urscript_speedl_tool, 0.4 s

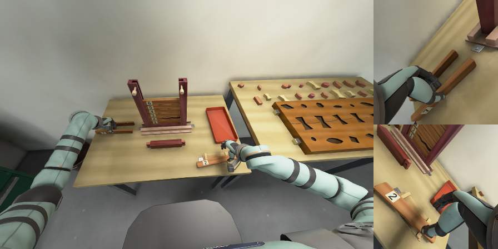R 194 545 242, 0 100 0, -22 0 98, 49, tips 13 8 104, 18 70 105, 4 70 106. L -409 591 400, 1 100 -10, 5 -10 -99, 13, tips 13 -28 105, 19 -54 105, 4 -53 103. Base. Camera 1345, 1 80 60, 100 -2 0

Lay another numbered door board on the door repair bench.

speedl(in_tool([0.000, 0.000, 0.000, 0.00, 0.00, 0.00]), a=5) # right
rq_move(102) # right
set_thumb([0.000, 0.000, 0.000]) # right
set_index([0.000, 0.000, 0.000]) # right
set_middle([0.000, 0.000, 0.000]) # right
speedl(in_tool([0.126, 0.075, -0.115, 0.02, 0.00, 0.00]), a=5) # left
rq_move(157) # left
set_thumb([-0.003, 0.021, -0.001]) # left
set_index([-0.002, -0.016, 0.002]) # left
set_middle([0.000, -0.018, 0.005]) # left
set_base([0.000, 0.000, 0.000])
